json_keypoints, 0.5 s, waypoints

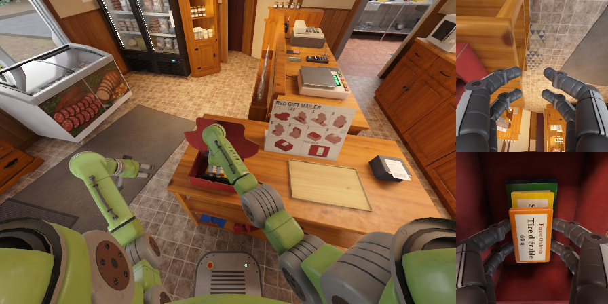R 531 55 922, 0 0 -100, -97 22 0, 51, tips 18 -34 146, 18 33 146, -18 33 146, -18 -34 146. L 478 381 999, 47 -15 -87, 23 97 -5, 30, tips 18 23 147, 18 -23 147, -18 -23 147, -18 23 147. Base. Head 0 52. Camera 111 2 1601, 62 0 -79, 0 -100 0
{"right": {"points": [531.4, 55.5, 1042.0, 566.2, 47.5, 922.0, 496.6, 63.4, 922.0], "thumb": [18.4, -34.1, 146.4], "index": [18.4, 33.3, 146.2], "middle": [-18.4, 33.3, 146.4], "ring": [-18.4, -33.9, 146.5]}, "left": {"points": [422.5, 399.4, 1103.7, 484.1, 405.3, 997.9, 472.8, 356.9, 1000.3], "thumb": [18.2, 22.9, 146.9], "index": [18.4, -22.8, 146.5], "middle": [-18.4, -22.7, 146.5], "ring": [-18.4, 22.8, 146.6]}, "base": [0.0, 0.0, 0.000], "head": [0.000, 0.902]}

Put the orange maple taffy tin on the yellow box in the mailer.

{"right": {"points": [530.0, 55.4, 1037.0, 557.4, 49.0, 917.0, 502.3, 61.5, 917.0], "thumb": [18.4, -25.9, 144.9], "index": [18.4, 21.2, 144.2], "middle": [-18.4, 21.7, 144.5], "ring": [-18.4, -21.2, 144.4]}, "left": {"points": [421.2, 399.4, 1104.2, 482.9, 405.2, 998.5, 471.6, 356.9, 1000.9], "thumb": [18.2, 23.0, 146.9], "index": [18.4, -23.4, 146.6], "middle": [-18.4, -23.0, 146.9], "ring": [-18.4, 23.4, 146.7]}}
